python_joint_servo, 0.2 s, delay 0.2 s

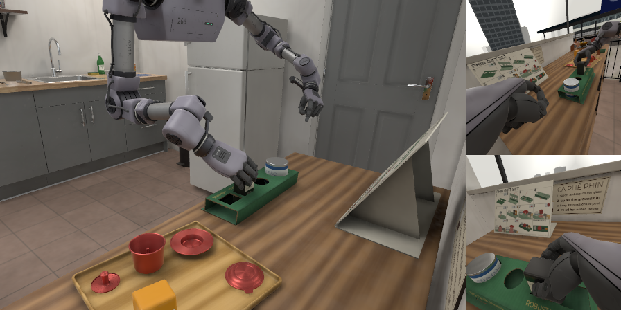R joints -15 1 114 40 -63 6, 395 -130 102, -4 67 -74, 100 5 -2, 35, tips 14 20 124, 23 70 125, 5 70 125, -13 70 122, -32 65 110. L joints -30 70 116 109 -36 -35, 330 331 167, -13 -43 -89, -80 57 -16, 0, tips 33 -78 95, 26 -111 121, 5 -40 64, -11 -38 59, -27 -36 55. Torso joints 573. Base. Camera 852 -766 435, -58 74 -34, 78 63 3
right.servo_j([-0.255, 0.019, 1.997, 0.699, -1.092, 0.108])
right.gripper.move(0.035)
right.move_thumb(0.014, 0.020, 0.124)
right.move_index(0.023, 0.070, 0.125)
right.move_middle(0.005, 0.070, 0.125)
right.move_ring(-0.013, 0.070, 0.122)
right.move_little(-0.032, 0.065, 0.110)
left.servo_j([-0.527, 1.214, 2.031, 1.895, -0.634, -0.611])
left.gripper.move(0.000)
left.move_thumb(0.033, -0.078, 0.095)
left.move_index(0.026, -0.111, 0.121)
left.move_middle(0.005, -0.040, 0.064)
left.move_ring(-0.011, -0.038, 0.059)
left.move_little(-0.027, -0.036, 0.055)
torso.move(0.573)
base.move(0.000, 0.000, 0.000)

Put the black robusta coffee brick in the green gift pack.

right.servo_j([-0.253, 0.019, 1.964, 0.708, -1.069, 0.087])
right.gripper.move(0.020)
right.move_thumb(0.016, 0.041, 0.119)
right.move_index(0.023, 0.060, 0.123)
right.move_middle(0.005, 0.063, 0.123)
right.move_ring(-0.013, 0.067, 0.121)
left.move_ring(-0.011, -0.038, 0.058)
left.move_little(-0.027, -0.037, 0.055)
